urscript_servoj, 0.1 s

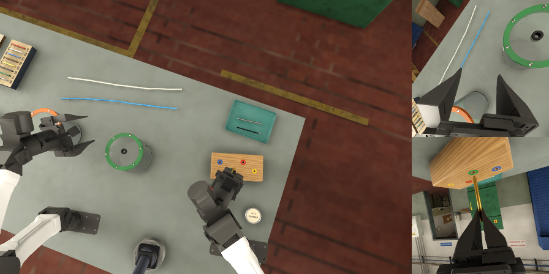R joints 43 -33 138 36 141 43, 308 -226 144, 82 -30 -48, 35 94 0, 7. L joints -9 -20 123 48 66 102, 365 239 176, 50 -33 -80, -86 -33 -40, 75. Camera 245 -153 997, 19 3 -98, 16 -99 0
servoj([0.7445, -0.5839, 2.4094, 0.6223, 2.4678, 0.7580]) # right
rq_move(232) # right
servoj([-0.1604, -0.3507, 2.1434, 0.8452, 1.1517, 1.7799]) # left
rq_move(0) # left

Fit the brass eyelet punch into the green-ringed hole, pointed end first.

servoj([0.7423, -0.5839, 2.4349, 0.5934, 2.4678, 0.7550]) # right
rq_move(255) # right
